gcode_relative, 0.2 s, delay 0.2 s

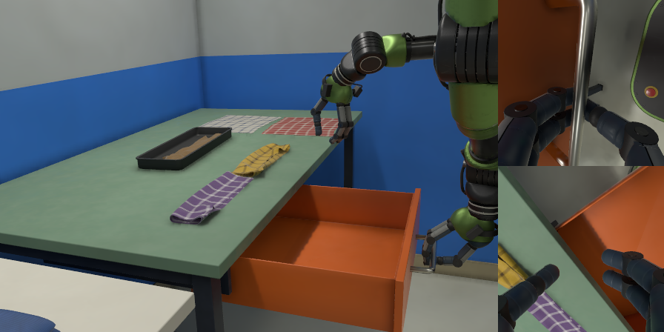R 407 -182 918, 21 0 -98, -85 49 -18, 42, tips 0 -30 145, 12 29 146, -12 29 147. L 136 19 697, 67 0 -74, -74 0 -67, 0, tips 0 2 143, 12 -4 145, -12 -3 145. Base. Camera 123 1031 1204, 37 -88 -28, -93 -37 -5

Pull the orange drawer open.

T1 G91 G1 X0.0 Y0.0 Z0.0 A0.0 B0.0 C0.0 S42.1
T2 G91 G1 X0.0 Y-0.3 Z-1.3 A0.0 B0.0 C0.0 S0.6
